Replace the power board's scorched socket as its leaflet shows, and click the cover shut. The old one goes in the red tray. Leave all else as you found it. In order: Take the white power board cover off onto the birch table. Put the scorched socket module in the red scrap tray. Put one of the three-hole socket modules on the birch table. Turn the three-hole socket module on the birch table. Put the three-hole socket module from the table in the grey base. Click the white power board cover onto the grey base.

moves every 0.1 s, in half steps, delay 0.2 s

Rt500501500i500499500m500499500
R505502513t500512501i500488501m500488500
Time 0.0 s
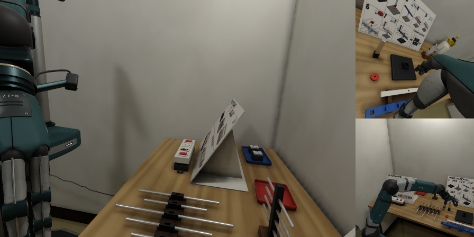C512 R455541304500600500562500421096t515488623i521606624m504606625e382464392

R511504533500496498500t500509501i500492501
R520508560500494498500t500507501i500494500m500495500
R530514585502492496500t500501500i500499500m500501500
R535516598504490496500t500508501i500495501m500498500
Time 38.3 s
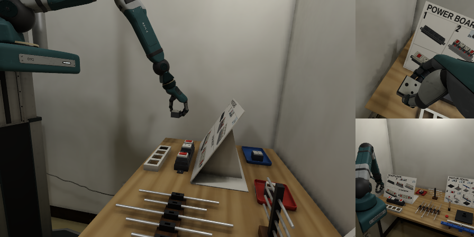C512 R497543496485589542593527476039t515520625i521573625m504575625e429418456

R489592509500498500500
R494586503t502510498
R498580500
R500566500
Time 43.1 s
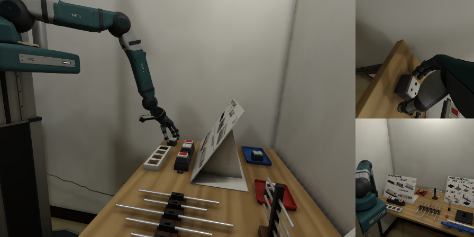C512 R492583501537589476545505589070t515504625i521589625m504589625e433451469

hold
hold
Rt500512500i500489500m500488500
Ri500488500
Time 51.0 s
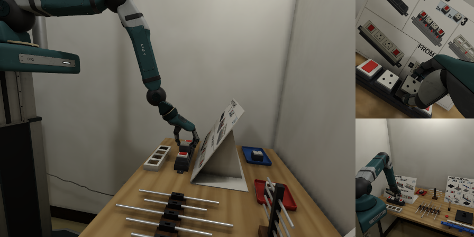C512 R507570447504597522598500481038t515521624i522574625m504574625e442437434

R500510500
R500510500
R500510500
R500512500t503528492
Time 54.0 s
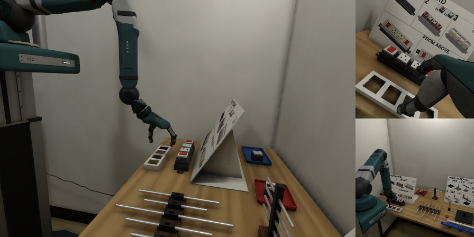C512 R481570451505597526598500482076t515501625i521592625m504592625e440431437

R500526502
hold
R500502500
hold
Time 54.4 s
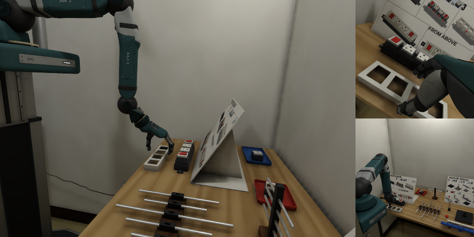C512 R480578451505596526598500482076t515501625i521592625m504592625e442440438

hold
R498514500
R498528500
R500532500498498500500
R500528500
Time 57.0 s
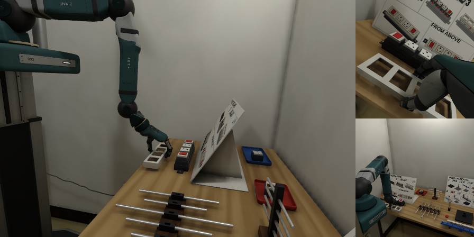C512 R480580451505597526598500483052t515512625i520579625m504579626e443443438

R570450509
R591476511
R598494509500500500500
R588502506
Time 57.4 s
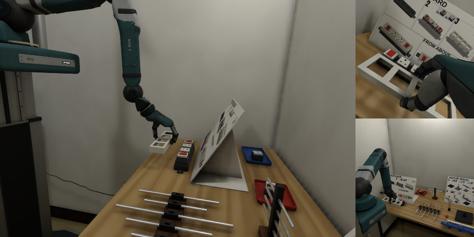C512 R488566452505597525598500482052t515512625i520579625m504579626e440429438

R572506505
R544514502
R520520500500500498500
R506516499
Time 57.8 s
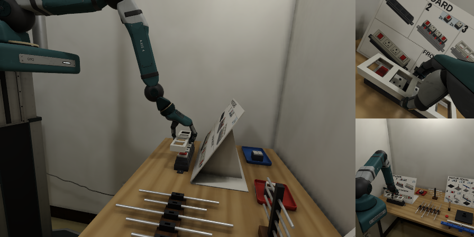C512 R506566454504597525598500482052t515512625i520579625m504579626e441434437

hold
hold
hold
hold
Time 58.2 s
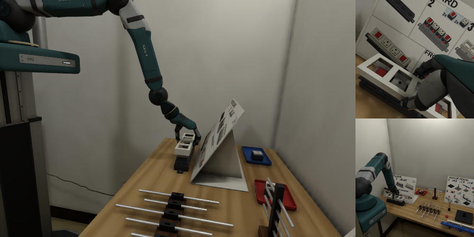C512 R509569454505597525598500482052t515512625i520579625m504579626e442438437

R500510500
R500520500500500502500
R500524500
R500524500
R498522500
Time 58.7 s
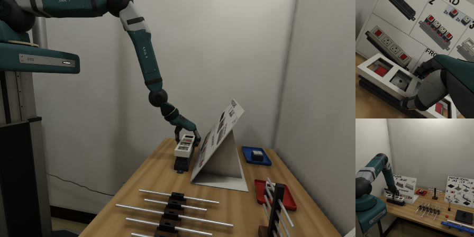C512 R509571454505597525598500482052t515512625i520579625m504579626e443440437

R498520500
R500518500
R500516500
R500516500
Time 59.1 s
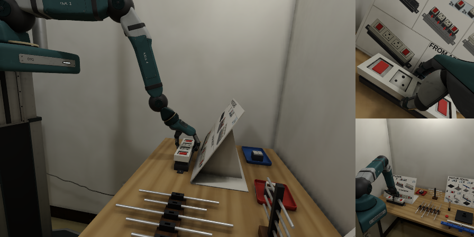C512 R509576454504597525598500482052t515512625i520579625m504579626e443445438

R498522500
R498522500
R498518500
R498512500
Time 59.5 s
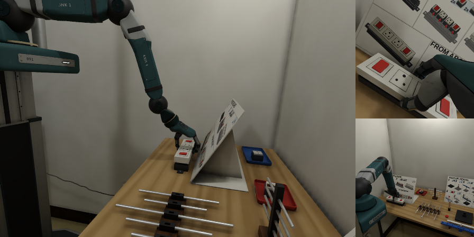C512 R509577454505597525598500482052t516512624i520578625m504578625e444447438

R498506500
R498500500
R498496500
R498496500
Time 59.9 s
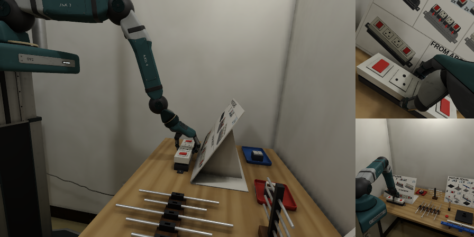C512 R509577454505597525598500482052t515512624i520578625m504578625e444446438

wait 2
R498498500t502532493i500479496m501488497
R498500500t501524496i500484497m501491498
Rt500508499i500495499m500497499
Rt500499500i500501500m499501500
Rt500497500i500503500m499503500
Rt500495500i500504500m500505500
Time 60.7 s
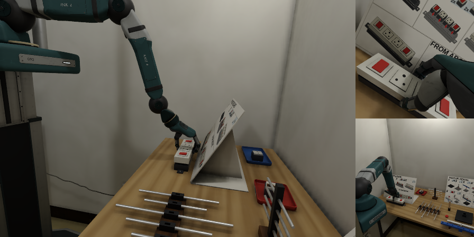C512 R509577454504597525598500482053t516511624i521579625m504579626e444446438

Rt500488500i500514500m500514500
R500500500t500491500i500512500m501511500
Rt500496500i500506500
R500496500m500501500
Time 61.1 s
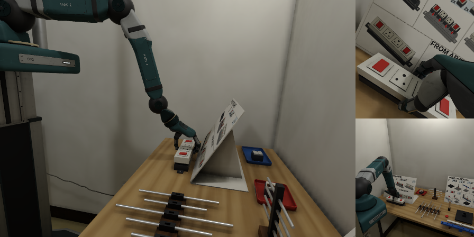C512 R509577454504597525598500482067t516505624i521586626m504587626e443446438

R500476500
R498452500
R494424501
R490404503500498500500
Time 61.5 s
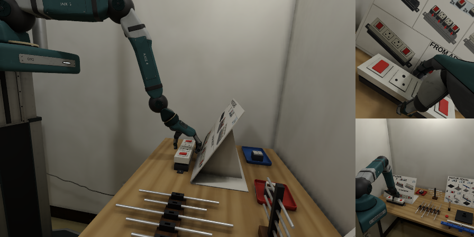C512 R509576454504597525598500482078t516501624i521593625m504593626e443444438

R484402504
R480416504
R484438504500498502500
R490460503
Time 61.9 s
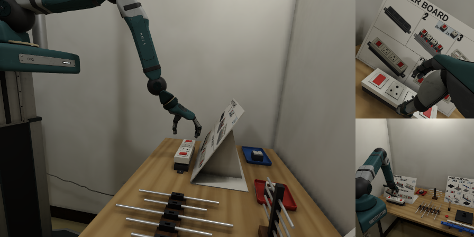C512 R507559454505597525598500483077t516501624i521592625m504593626e439427437

R494480501
R498494502500500500500
hold
hold
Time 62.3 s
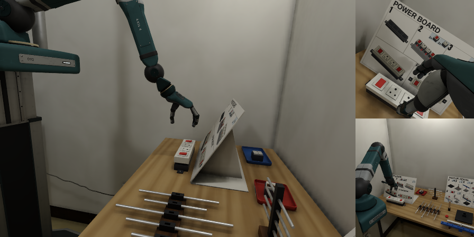C512 R504547455504597525599500483077t516501624i521592625m504593626e435418437

hold
hold
hold
hold
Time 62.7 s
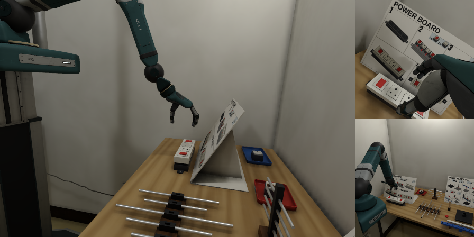C512 R504547455504597525599500484077t516501624i521592625m504593626e435418437

hold
hold
hold
hold
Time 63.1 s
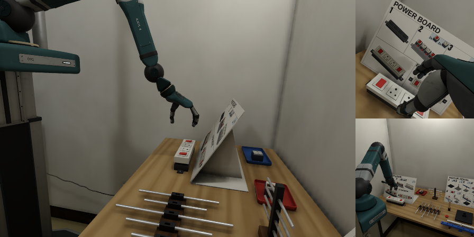C512 R504547455504597525599500484077t516501624i521592625m504593626e435418437

done
